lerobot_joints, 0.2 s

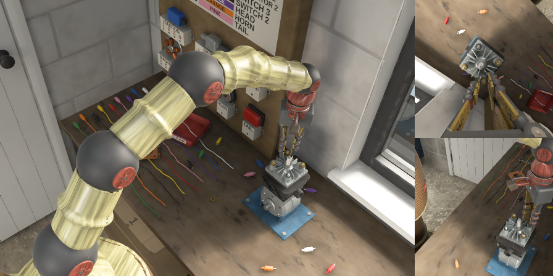R joints 30 35 23 65 1 56 -40, 651 -357 258, 1 1 -100, -16 99 1, 20. Torso joints 334. Base. Camera -320 -410 1306, 65 21 -73, 32 -95 2
{"j1.pos": 30.2, "j2.pos": 35.2, "j3.pos": 22.6, "j4.pos": 65.4, "j5.pos": 0.8, "j6.pos": 56.4, "j7.pos": -39.7, "grip.pos": 15, "t1.pos": 334.1, "forward.pos": 0.0, "left.pos": 0.0, "turn_left.pos": 0.0}

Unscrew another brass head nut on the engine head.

{"j1.pos": 30.2, "j2.pos": 34.9, "j3.pos": 22.7, "j4.pos": 65.7, "j5.pos": 0.7, "j6.pos": 56.0, "j7.pos": -10.9, "grip.pos": 15, "t1.pos": 334.1, "forward.pos": 0.1, "left.pos": 0.0, "turn_left.pos": 0.0}
